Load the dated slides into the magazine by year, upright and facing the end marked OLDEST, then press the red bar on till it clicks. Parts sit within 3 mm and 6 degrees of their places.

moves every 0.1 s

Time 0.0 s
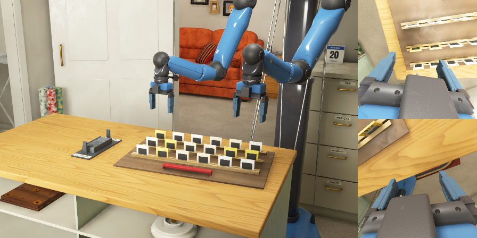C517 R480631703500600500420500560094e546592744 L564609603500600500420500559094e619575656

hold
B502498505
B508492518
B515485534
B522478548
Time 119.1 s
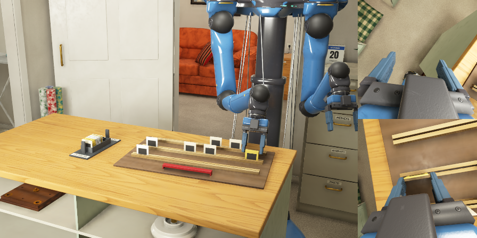C517 R571647614486590459405500532050e556620710 L656623614503588452400500494094e651624702

hold
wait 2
R500498500500500500495
R500494501
R500487501
R498478501
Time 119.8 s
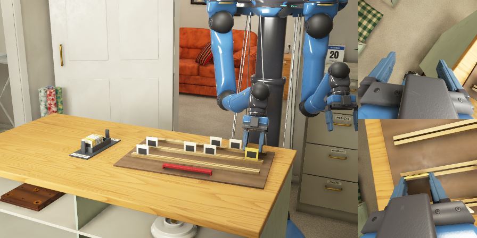C517 R571644614486590459405500532049e557619709 L656623614503588452400500494094e651624702

R495467501
R484467504
R468478509
R456490513
R449497514500501500500
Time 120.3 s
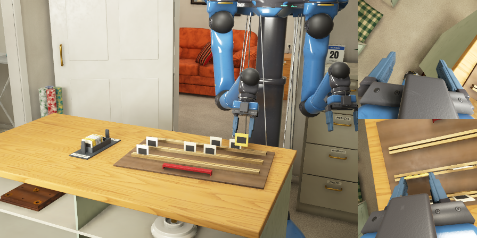C517 R561631616487590459405500532049e553619709 L656623614503588452400500494094e651624702

R447500514
R447500515499501499500
R448500515
R448500515500502499500
R448500514500502499500
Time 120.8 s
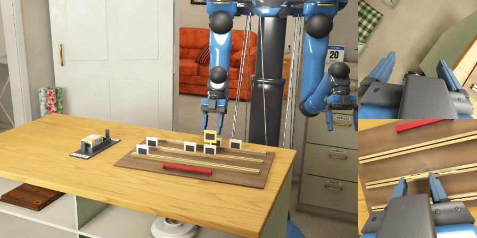C517 R529631625488590458406503534049e545622716 L656623614503588452400500494094e651624702

R447500514499502499500
R447500515499502499500
R448500515500502499500
R448499515500502498500
R448499515499502498500
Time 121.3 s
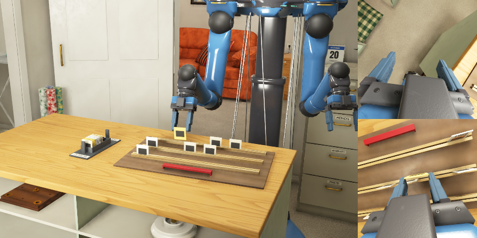C517 R500631633490590458407507536049e537621717 L656623614503588452400500494094e651624702

R447500514499502499500
R447500514500502499500
R447499515500502499500
R448500515499502499500
R448500515499501499500
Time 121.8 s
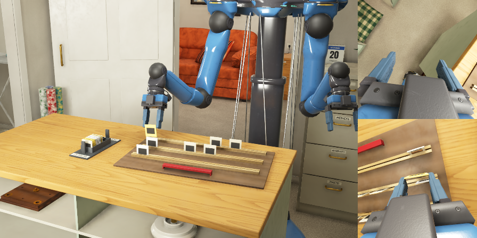C517 R470631641491590456409510539049e525618715 L656623614503588452400500494094e651624702

R448499515499501499500
R448499515500502499500
R448500514500502499500
R447500514
R447499515
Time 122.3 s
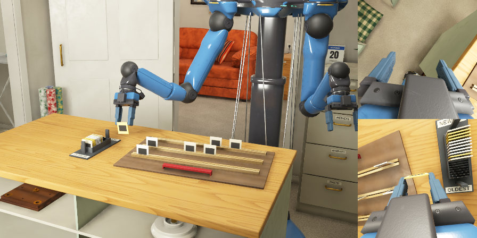C517 R441631648493589456410513541049e508611712 L656623614503588452400500494094e651624702

R450499515500501500500
R454500513
R464501510
R477504506
R490504503
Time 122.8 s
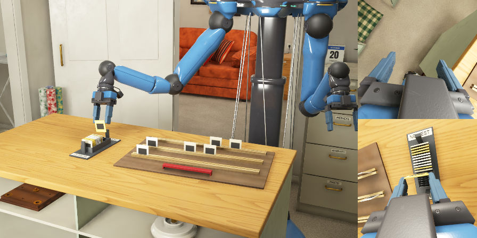C517 R419632654493589456410514541049e493601712 L656623614503588452400500494094e651624702

R497502501
R500500500
hold
hold
hold
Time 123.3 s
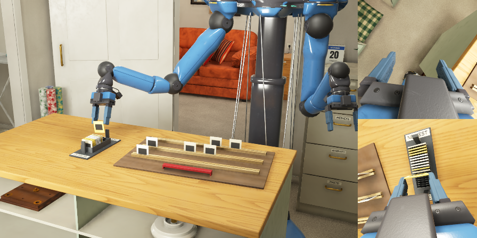C517 R418633655493589456410513541049e493601712 L656623614503588452400500494094e651624702

R499506500
R497512501
R496515502
R496515502
R497515502
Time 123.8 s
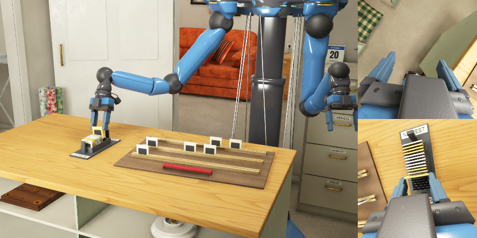C517 R417639655493590456410513541049e493601713 L656623614503588452400500494094e651624702

R498513502501500501500
R501512500503500505500
R503512498504500509500
R503511499504500508500
R501509500502500505500
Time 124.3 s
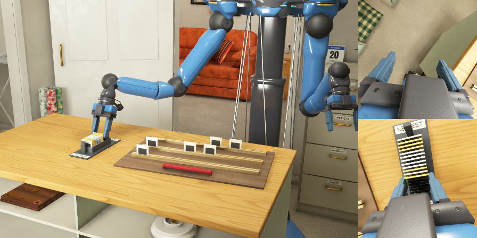C517 R417646655483590461409501542049e498605713 L656623614503588452400500494094e651624702

R500506500501500502500
R500502500
hold
hold
R500500500500500500513
hold
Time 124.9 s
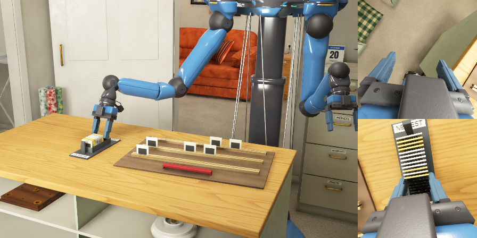C517 R417647655482590461409500542051e499606713 L656623614503588452400500494094e651624702

hold
hold
R500496500
R500491500
R501483499
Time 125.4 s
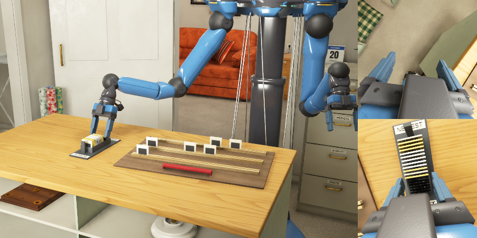C517 R417645655482590461409500542062e498605713 L656623614503588452400500494094e651624702

R504475498
R513477492
R525487484500499500500
R536496477500498500500
R542499473500497500500
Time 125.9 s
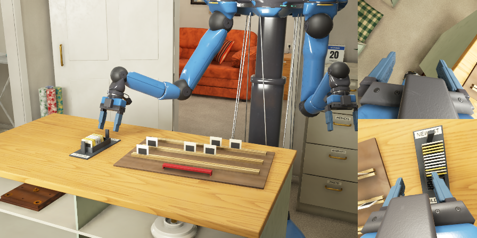C517 R430637647483590461408500540062e503608710 L656623614503588452400500494094e651624702

R544500471500496500500
R544500471499495500500
R544500472499495500500
R544500472500496499500
R542501473500497499500
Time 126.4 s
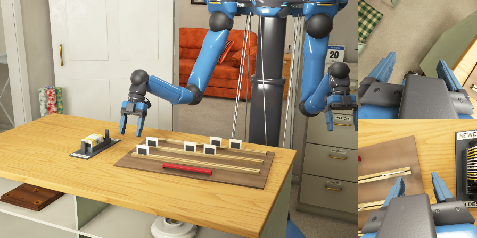C517 R454637631486590459406500533062e515613707 L656623614503588452400500494094e651624702

R538502475
R530503480
R520502488
R510502494
R503500498
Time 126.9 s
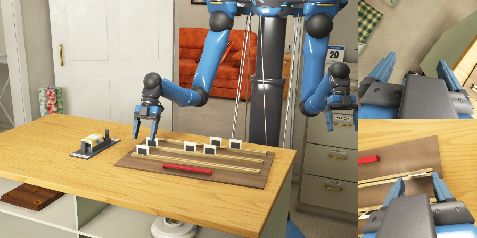C517 R466638624486590459405500532062e522614705 L656623614503588452400500494094e651624702

hold
R500500500
hold
R501502500
R500505500
R500511500
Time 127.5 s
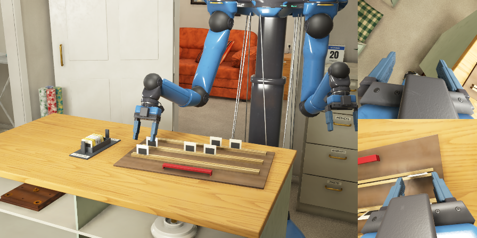C517 R466639624486590459405500532062e522614706 L656623614503588452400500494094e651624702

R500517500
R500517500
R500512500
R500506501
R501502501
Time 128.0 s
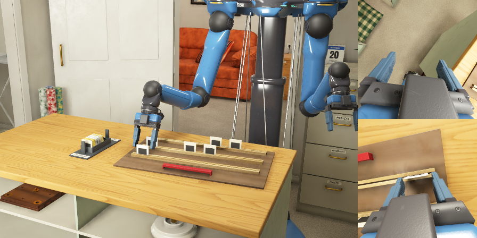C517 R466647624486590459405500532062e523615707 L656623614503588452400500494094e651624702

hold
R500500500
hold
R500500500500500500483
hold
hold
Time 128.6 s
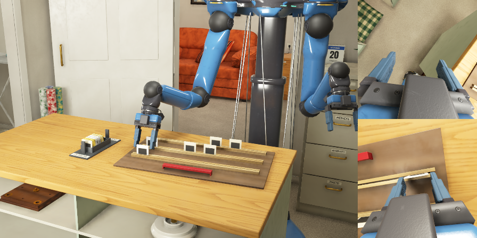C517 R466647624486590459405500532057e523616707 L656623614503588452400500494094e651624702

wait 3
R500499500500500500495
R500498500
R500494500
R500489500
R499479501
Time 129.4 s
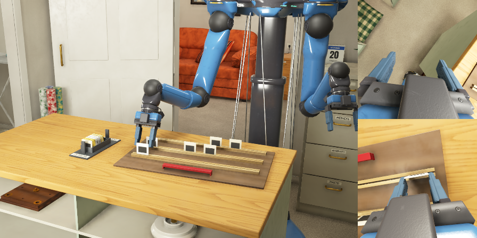C517 R466644624486590459405500532049e523615707 L656623614503588452400500494094e651624702

R497468502
R489468508
R476477517500500499500
R465488525499502498500
R459495528498503497500
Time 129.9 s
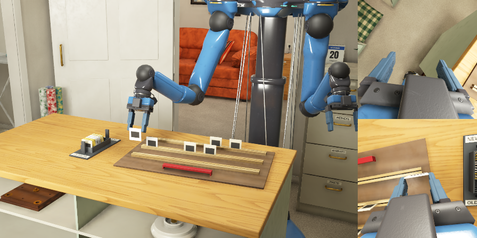C517 R457631630487590458406502533049e516612706 L656623614503588452400500494094e651624702

R457500530498504496500
R457500530498504495500
R457500530499504495500
R457499530499504496500
R459499529499503497500
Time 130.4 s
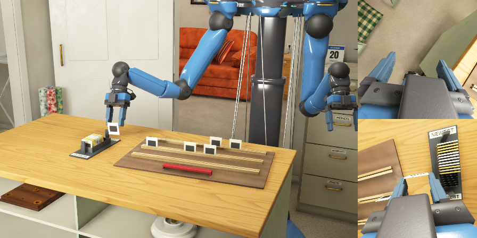C517 R433631647492590456409512539049e502607710 L656623614503588452400500494094e651624702

R463500527499502499500
R471502521
R482504513500501500500
R491504506
hold
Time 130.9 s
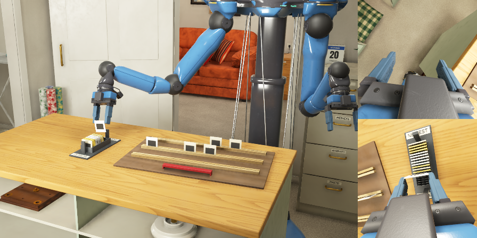C517 R419632656493589455410514541049e494602713 L656623614503588452400500494094e651624702

hold
hold
hold
hold
R499506501
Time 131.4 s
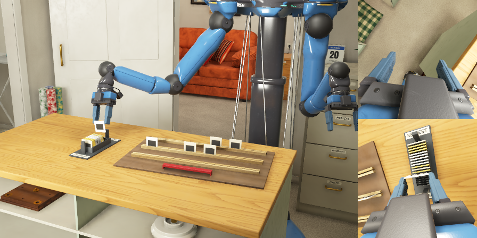C517 R419633656493589456410513541049e494602713 L656623614503588452400500494094e651624702

R497512502
R496515502
R496515502
R497515502
R498513502500500501500
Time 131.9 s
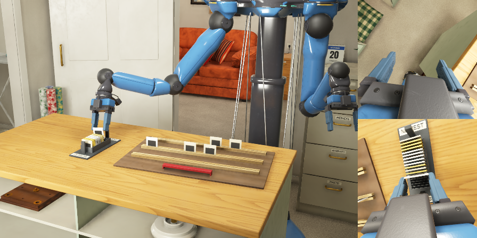C517 R417641657493589456410513541049e494602714 L656623614503588452400500494094e651624702

R500512500502500505500
R503512499504500509500
R503511499504500508500
R501509499502500505500
R501506500
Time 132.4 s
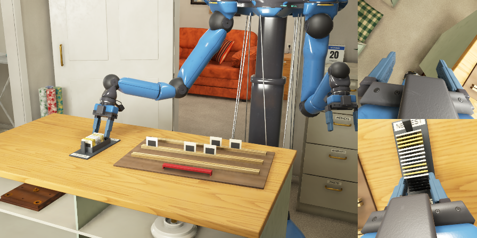C517 R418647657483590460409501541049e499606714 L656623614503588452400500494094e651624702

R501502500500500501500
R500500500
hold
R500500500500500500513
hold
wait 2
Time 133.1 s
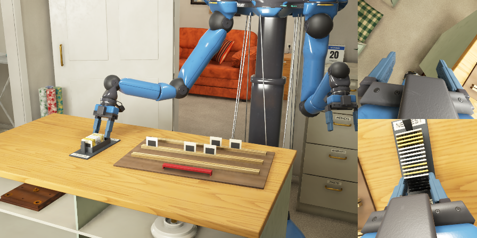C517 R418647657482590460409500541054e500607714 L656623614503588452400500494094e651624702

hold
hold
R500498500
R500493500
R500487500
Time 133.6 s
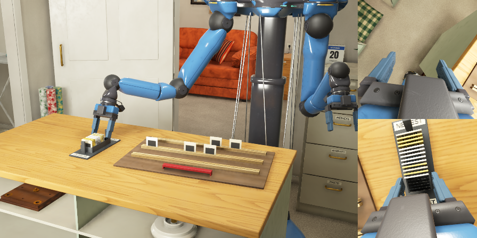C517 R418647657482590460409500541062e500607714 L656623614503588452400500494094e651624702

R503479500
R509474499
R524482497
R538493496
R547498495500499499500
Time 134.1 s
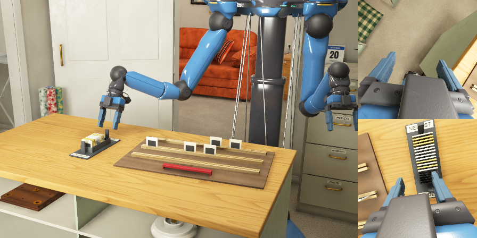C517 R427637656482590460409500542062e505610715 L656623614503588452400500494094e651624702

R552500494
R553501494500499500500
R553501495
R553500494500498500500
R554500494
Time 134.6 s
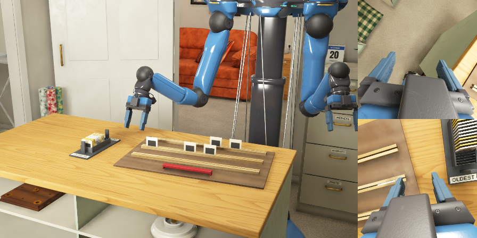C517 R453637653482590460408500540062e524619720 L656623614503588452400500494094e651624702

R554501494500498499500
R554501494500498499500
R553500494500498499500
R553500494500498499500
R553500494500498500500
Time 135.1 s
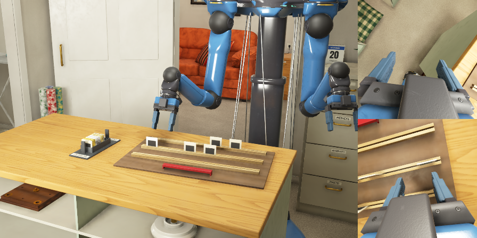C517 R486637650484590459407500537062e540623727 L656623614503588452400500494094e651624702

R553500494500498500500
R553500494500498499500
R553501494500498499500
R553501494500498500500
R553500494500498500500
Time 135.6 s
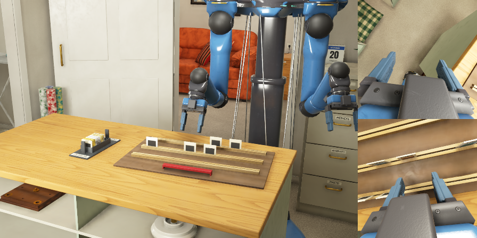C517 R515637647485590459406499534062e548624736 L656623614503588452400500494094e651624702

R553500494
R553500494500499499500
R553501494
R552502494500499499500
R549502494
